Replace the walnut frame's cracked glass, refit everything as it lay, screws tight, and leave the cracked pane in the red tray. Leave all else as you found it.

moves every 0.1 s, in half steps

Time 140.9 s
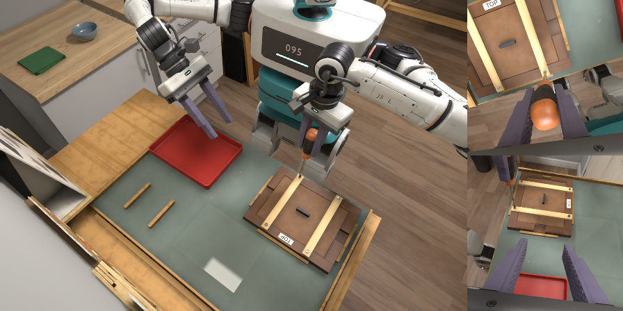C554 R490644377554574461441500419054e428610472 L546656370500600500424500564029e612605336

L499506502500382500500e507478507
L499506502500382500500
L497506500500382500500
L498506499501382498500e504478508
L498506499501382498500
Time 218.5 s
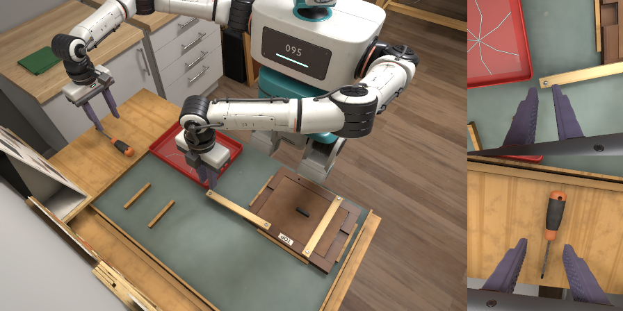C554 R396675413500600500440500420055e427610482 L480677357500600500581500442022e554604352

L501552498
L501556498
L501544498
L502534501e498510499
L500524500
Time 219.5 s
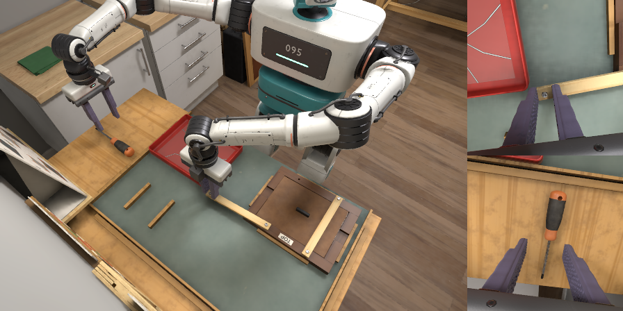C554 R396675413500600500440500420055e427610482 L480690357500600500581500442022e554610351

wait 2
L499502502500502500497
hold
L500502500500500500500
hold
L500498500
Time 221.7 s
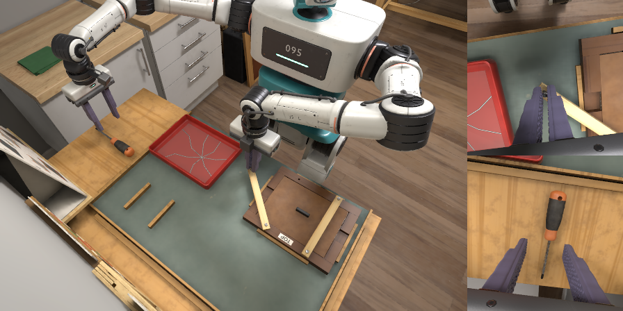C554 R396675413500600500440500420055e427610482 L512688377499600500581501441008e576600342

L569500503
L568500497
L569500490
L569502485
L567502479
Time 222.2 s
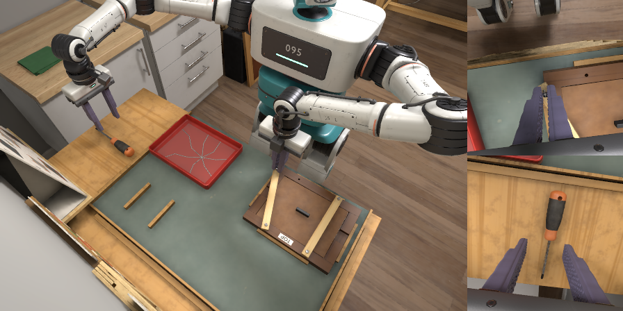C554 R396675413500600500440500420055e427610482 L532688376499600500581501441008e593599338

L563500474
L553500474e563500501
L541500477
L524502487
L508506496
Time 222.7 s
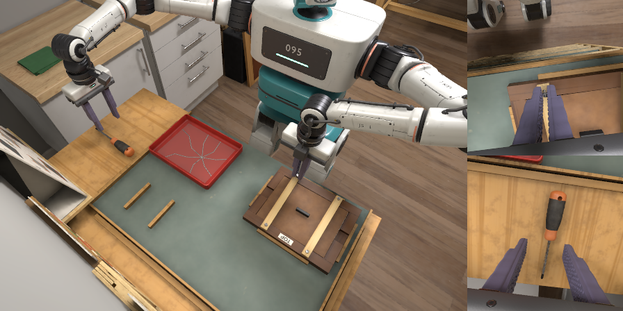C554 R396675413500600500440500420055e427610482 L544688370499600500581501441008e609600338

L500506500
L499506502
L500504500
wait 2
L501502498
L502504497
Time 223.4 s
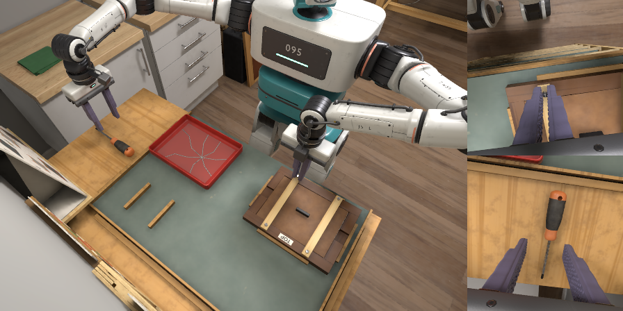C554 R396675413500600500440500420055e427610482 L544689370500600500581500441008e609601337

L505504496
L506504495
L506504495
L506504495
L506504495
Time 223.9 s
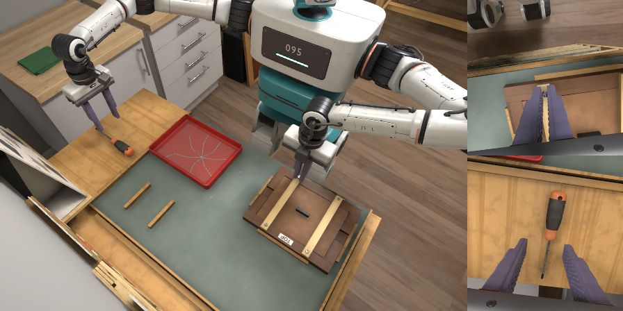C554 R396675413500600500440500420055e427610482 L545689369499600500581501441008e611601337

L506504495
L504504498
L502504501
L498504503
L498504503
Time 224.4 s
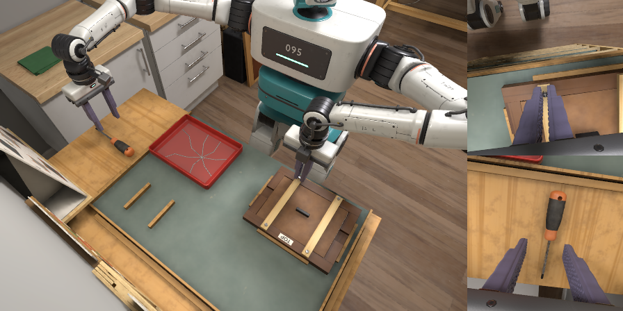C554 R396675413500600500440500420055e427610482 L546689369500600500581500441008e611601337

L499504502
L502502497
hold
hold
L501502498498500499514
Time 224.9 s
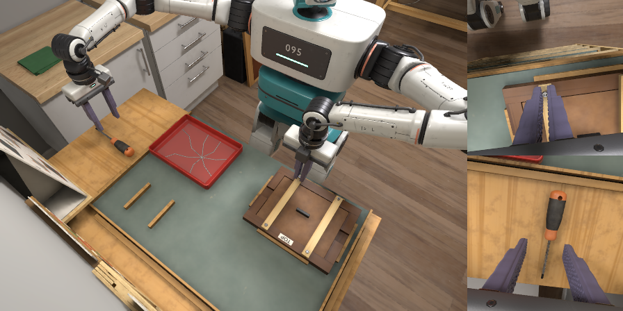C554 R396675413500600500440500420055e427610482 L546690369499600500581501441008e611601337

hold
hold
L500500500
hold
L500496500
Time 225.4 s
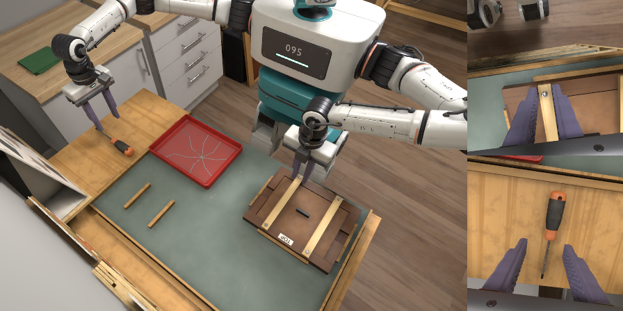C554 R396675413500600500440500420055e427610482 L546690369500600500581500441022e610601337

L500476500
L500456500
L500450500
L500454500
L500474500
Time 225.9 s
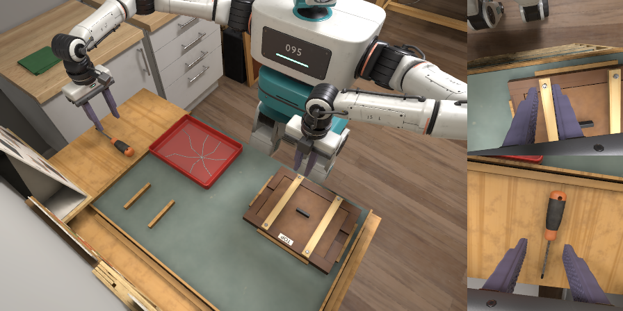C554 R396675413500600500440500420055e427610482 L546679369500600499581500441022e613597339

L500492500
hold
hold
R498524496
R496548492500502500500
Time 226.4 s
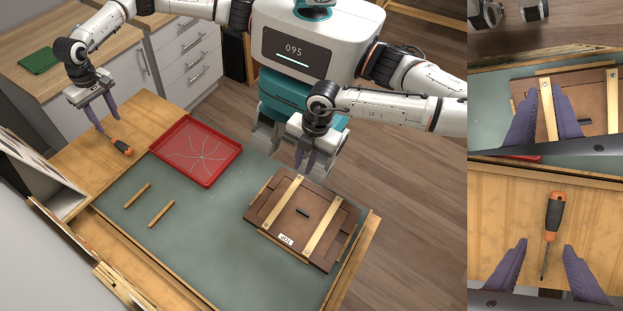C554 R396678412500600500440500420055e427610481 L546678369500600499581500441022e613597339

R495564489500504500500
R494570488500504500500
R496564492
R498552496
R498542499
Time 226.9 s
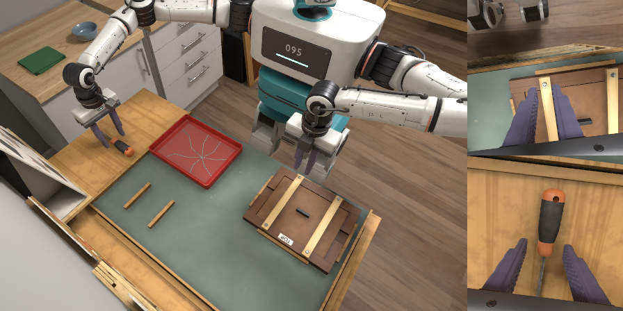C554 R395695410500600500438500421055e426617478 L546678369500600499581500441022e613597339

R500534500
R501520498
hold
hold
R500498500500500500460
R500500500500500500460
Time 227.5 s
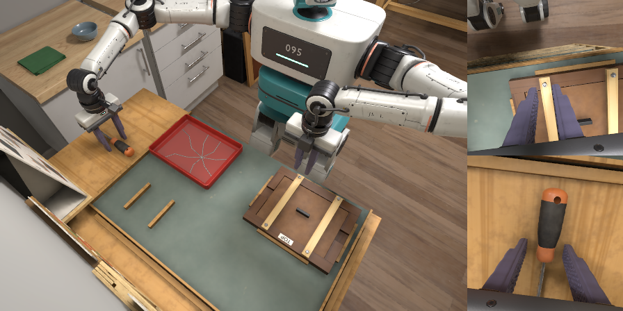C554 R395698410500600500439500421055e426619478 L546678369500600499581500441022e613597339

R500500500500500500460
hold
R500500500500500500460
R500500500500500500469
hold
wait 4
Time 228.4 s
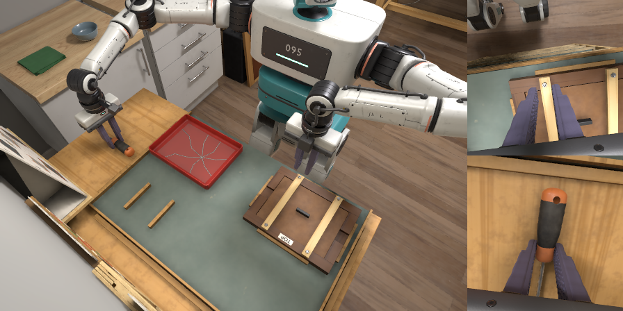C554 R395699410500600500439500421027e426619478 L546678369500600499581500441022e613597339

R500476500 L488484496507500507536
R500450500 L474466491511500515500
R507430497 L464452489515500520500
R519426494498500496500 L456442486519500526500e540506509
R544432482494500491500e504470505 L453436486520500527500
